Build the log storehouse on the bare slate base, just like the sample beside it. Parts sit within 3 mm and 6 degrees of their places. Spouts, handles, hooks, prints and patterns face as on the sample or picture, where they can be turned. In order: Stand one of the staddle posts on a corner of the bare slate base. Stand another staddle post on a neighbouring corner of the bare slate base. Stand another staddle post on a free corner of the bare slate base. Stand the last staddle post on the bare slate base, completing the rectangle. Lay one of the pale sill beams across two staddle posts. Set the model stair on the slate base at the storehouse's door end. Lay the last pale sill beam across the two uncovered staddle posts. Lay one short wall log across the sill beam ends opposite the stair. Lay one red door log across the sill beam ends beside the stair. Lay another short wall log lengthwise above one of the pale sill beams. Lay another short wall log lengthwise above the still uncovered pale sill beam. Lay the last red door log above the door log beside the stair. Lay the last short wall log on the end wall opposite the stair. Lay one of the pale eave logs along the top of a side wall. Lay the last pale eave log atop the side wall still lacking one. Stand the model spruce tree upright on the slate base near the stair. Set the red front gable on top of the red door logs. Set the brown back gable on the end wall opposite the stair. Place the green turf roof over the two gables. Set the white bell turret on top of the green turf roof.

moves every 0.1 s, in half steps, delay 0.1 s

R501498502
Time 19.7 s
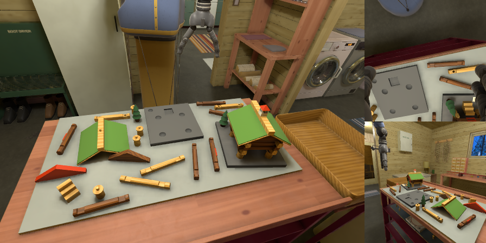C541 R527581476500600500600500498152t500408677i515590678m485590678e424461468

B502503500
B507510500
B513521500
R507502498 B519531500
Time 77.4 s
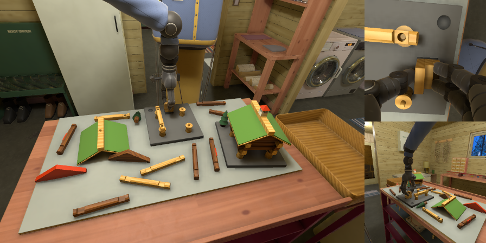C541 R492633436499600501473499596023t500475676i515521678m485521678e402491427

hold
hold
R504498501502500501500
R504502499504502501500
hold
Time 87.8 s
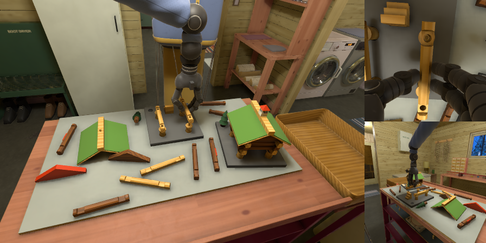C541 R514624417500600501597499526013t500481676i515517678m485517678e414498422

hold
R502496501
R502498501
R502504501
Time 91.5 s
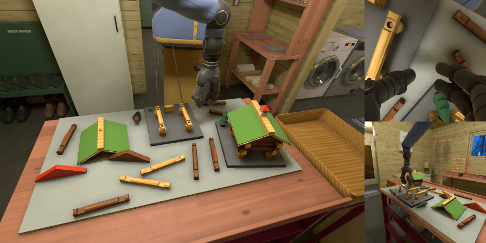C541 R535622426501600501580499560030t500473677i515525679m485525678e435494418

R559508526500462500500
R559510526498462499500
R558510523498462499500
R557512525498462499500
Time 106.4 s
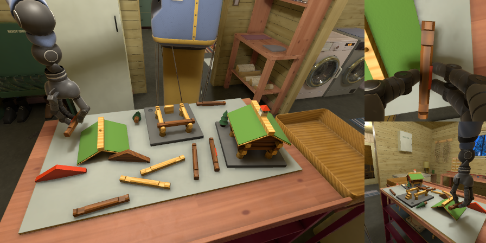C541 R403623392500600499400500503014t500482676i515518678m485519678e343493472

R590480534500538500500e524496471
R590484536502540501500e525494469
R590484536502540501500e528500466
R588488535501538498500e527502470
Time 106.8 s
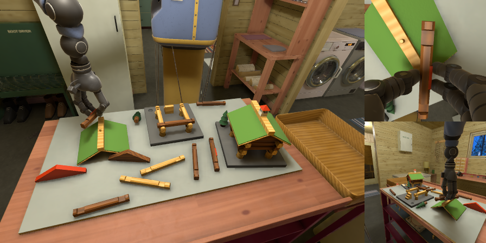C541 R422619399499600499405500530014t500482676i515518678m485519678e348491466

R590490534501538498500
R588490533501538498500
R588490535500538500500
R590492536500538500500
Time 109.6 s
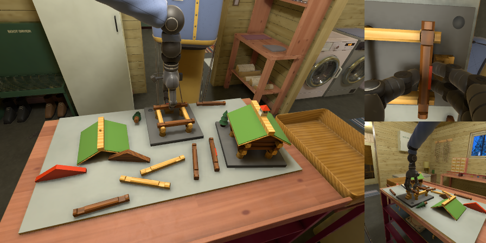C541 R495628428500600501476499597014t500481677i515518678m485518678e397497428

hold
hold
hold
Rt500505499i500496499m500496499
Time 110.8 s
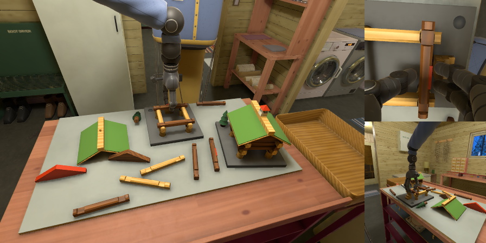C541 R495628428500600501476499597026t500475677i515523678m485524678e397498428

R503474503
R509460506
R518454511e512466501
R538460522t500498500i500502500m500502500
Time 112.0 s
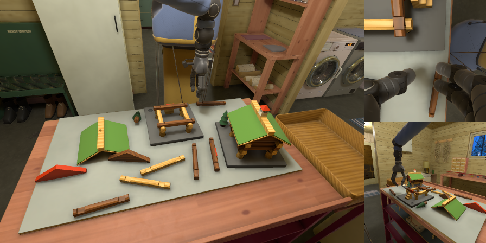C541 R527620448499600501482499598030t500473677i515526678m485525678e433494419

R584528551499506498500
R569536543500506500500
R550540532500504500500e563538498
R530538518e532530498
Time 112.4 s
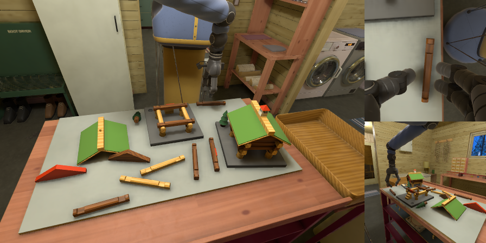C541 R546628459499600500487500599030t500473677i515526678m485525678e455502416

R514532510
R503522505
hold
hold
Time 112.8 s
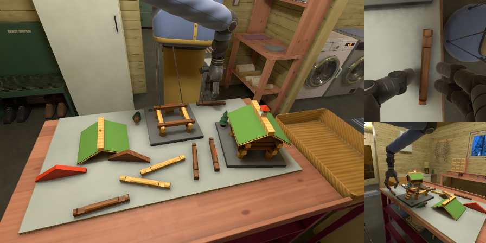C541 R548634461500600500487500599030t500473677i515526678m485525678e460507416

hold
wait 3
R502500501
hold
R501500502
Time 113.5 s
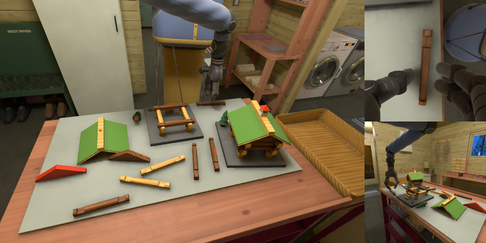C541 R548634461500600500487500599030t500473677i515526678m485525678e460507416

hold
hold
R503510503
R503524503
R503532503
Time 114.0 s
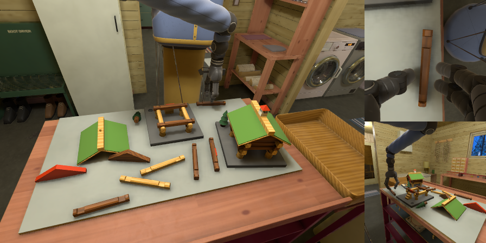C541 R548636461500600500487500599030t500473677i515526678m485525678e460508416

R502534501t500505500i500495500m500496500
R501530502t500506500i500494500
R501524502t500506500i500494500m500496500
R502514501t500506500i500494500m500496501
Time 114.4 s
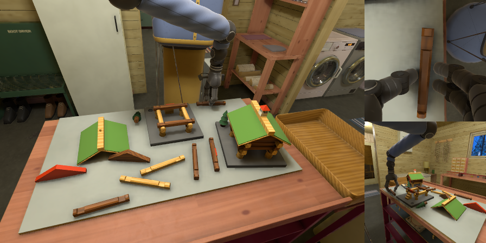C541 R548643461500600500487500599022t500478677i515521678m485522678e461514416

R501506502t500506500i500494500m500496501
R501502502t500501500i500498500m500495500
Ri500499499m500493499
Rt500504499i500496499m500498499
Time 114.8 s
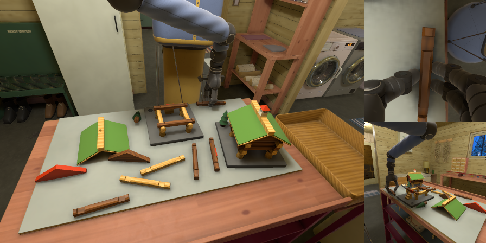C541 R548644461500600500487500599016t500480677i515518679m485518679e461516416

Rt500508497i500494498m500497498
Rt500512495i500491497m500494497
Rt500512495m500492497
R501496502i500490497
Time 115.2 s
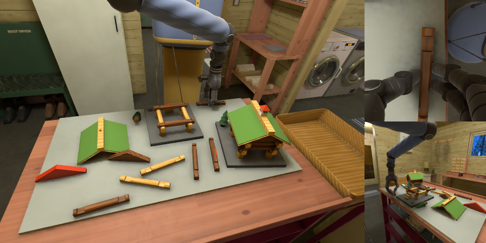C541 R548645461500600500487500599014t500482677i515518679m485518678e461516416

R501482502t500511496
R500464500
R493444494
R483434487500502500500e467446502
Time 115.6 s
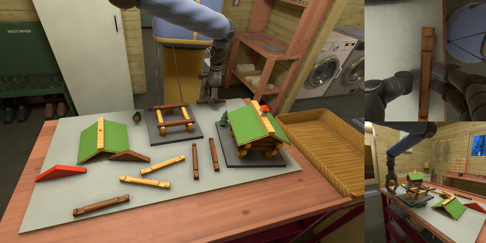C541 R548640461500600500487500599013t500482676i515518679m485518678e460514416

R465436476500512500500e440444501
R452444463500522500500
R447456459500530500500
R450470462502536501500e426476507
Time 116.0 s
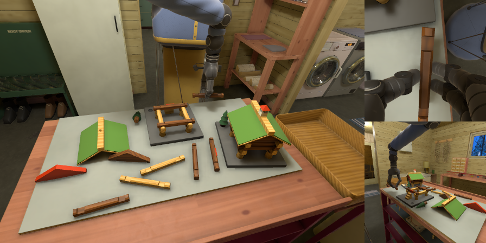C541 R540627454500600500498500600013t500482676i515517679m485518678e449502416

R452474463502538501500e437448512
R452476463499538502500e443442514
R451478465499538502500e441466513
R451478465500538500500e428484514
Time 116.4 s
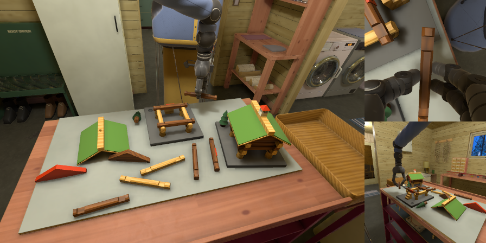C541 R529622446500600500526500597013t500482676i515517679m485518678e436493418

R450484462500538500500
R448486464500538500500
R450484462499538502500
R452488463499538502500
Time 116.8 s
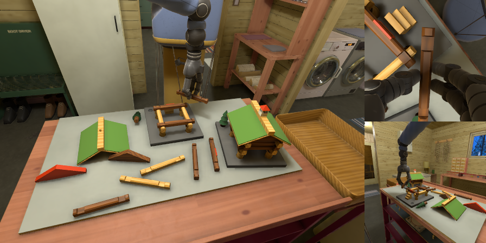C541 R519619438501600500549499587013t500482676i515517679m485518678e421491421

R452488463500538500500
R448488462500538500500e434498522
R448490462499538502500e443496520
R450492462499538502500e445500521
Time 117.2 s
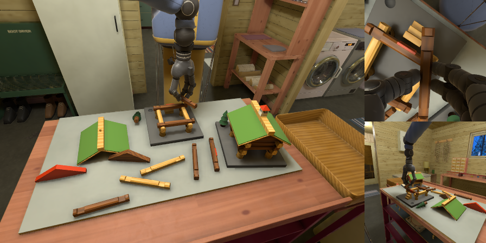C541 R506616429501600500574499567013t500482676i515517679m485518678e408490425

R449494464500538500500e442502524
R448492462500538500500
R447494459499538502500
R449498460499536502500
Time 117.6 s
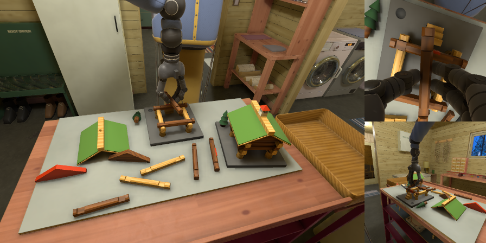C541 R496616421501600501588499547013t500482676i515517679m485518678e396490430

R450502462500528500500
R455506466498518499500
R472512480498510501500
R489518493
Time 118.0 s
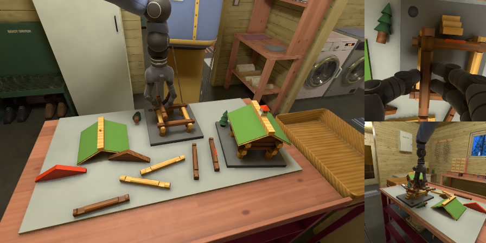C541 R484617412501600500596499527013t500482676i515517679m485518678e386492434

R502512501
hold
R503496503500500500500
hold
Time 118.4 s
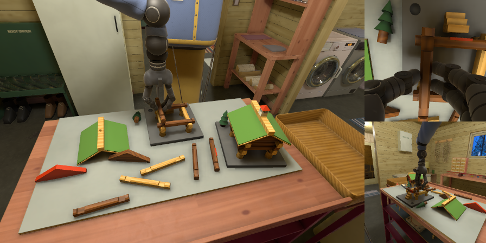C541 R484619411500600500597500526013t500482676i515517679m485518678e386493434

R501498502
R501504502501500496500
R499508502503502495500
R498512501503502495500
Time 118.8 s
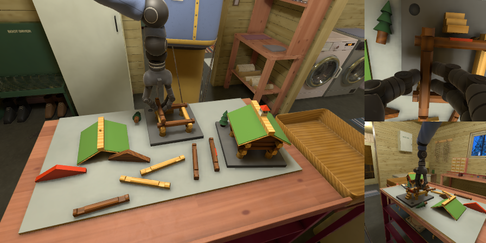C541 R484620411502600501597498526013t500482676i515517679m485518678e385494435

R500512500503502497500e491510504
R502512501
R504510501
R503512503
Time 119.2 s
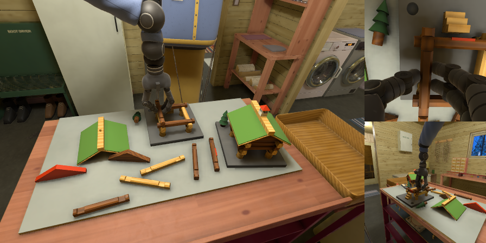C541 R483623411504600503597495524013t500482676i515517679m485518678e383496435

R501510502
R501506502
R499502502
R501500502
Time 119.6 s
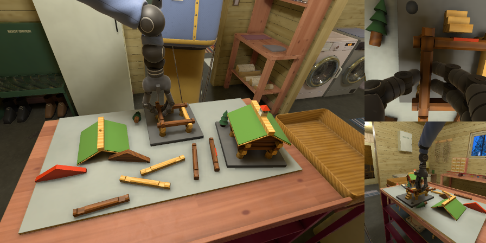C541 R483625411504600503597495524013t500482676i515517679m485518678e384498435

Rt500510497i500489496
hold
hold
Rt500505498i500495498m500496499
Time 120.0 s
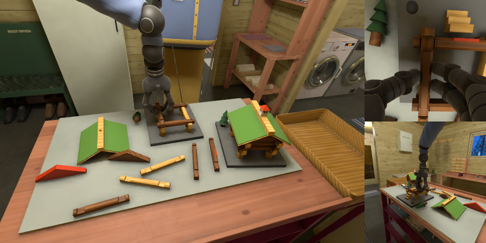C541 R483625411504600503597495524013t500482677i515517679m485518678e384498435

Rt500500499i500500501m500501500
Rt500499500i500502500m500502500
Rt500498500i500503500m500503500
Rt500496500i500504499m500504500
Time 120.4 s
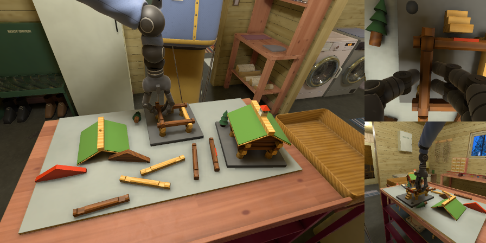C541 R483626411504600503597495524017t500480677i515519679m485520678e384498435

R501498502t500494500i500505500m500505500
Rt500496500i500504500m500502500
Rm500501500
Ri500500499
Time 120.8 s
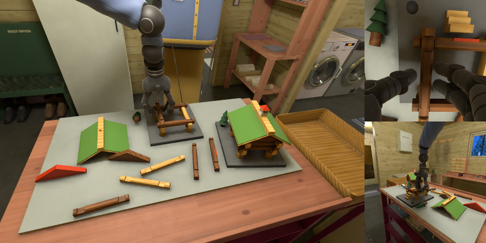C541 R483626411504600503597495524026t500475677i515524679m485524678e383498435

hold
R501488502
R501470502
R503450503
R504434501
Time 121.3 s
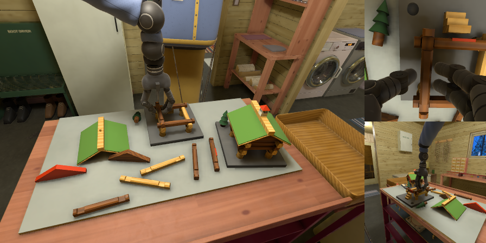C541 R483623411504600503597495524026t500475677i515523678m485524678e383497436

R513440491t500498500i500502500m500502500e501464504
R526462472e521476491
R543486447499504502500e546494475
R556502428499508502500e563506465
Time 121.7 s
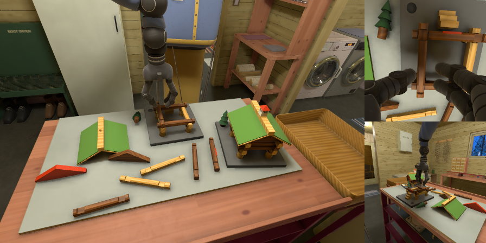C541 R487612407505600502597495524029t500474677i515525678m485525678e385490436

R566512420499510502500e575512460
R567516418498512501500e579520461
R564518420497512503500e580522463
R564522420497512503500e586524465
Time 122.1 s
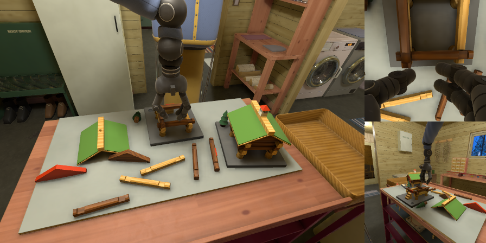C541 R500615390503600502599496516030t500473677i515525678m485526678e401492428

R567526418495512503500e587528467
R567530418496512501500e591530470
R563534424496512501500
R558536430497512503500
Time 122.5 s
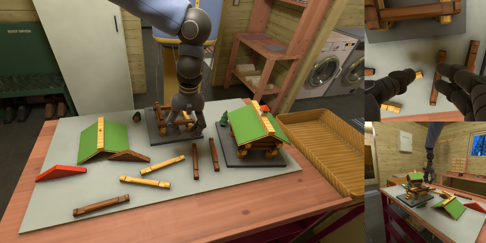C541 R512620374502600502600498509030t500473677i515525678m485526678e420496421

R546538444497510503500
R536540458496506501500
R521538475
R508532492
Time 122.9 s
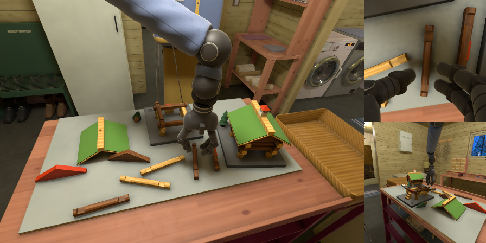C541 R523629361500600501600500502030t500473677i515525678m485526678e436504417

R502520501
hold
R501500502
hold
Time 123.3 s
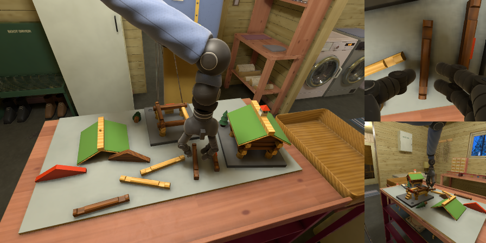C541 R523633360500600500600500502030t500473677i515525678m485526678e438507417

hold
R501510502
R501524502
R501534502
R500534500t500505500i500496500m500495500e512524495
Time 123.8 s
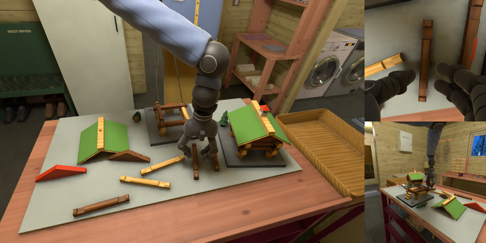C541 R523635360500600500600500502030t500473677i515525678m485526678e438509417

R500530500t500506500i500495500m500494500e511520497
R501522502t500506500i500495500m500494500e509518496
R503514503t500506500i500495500m500494500
R503506503t500506500i500495500m500494500
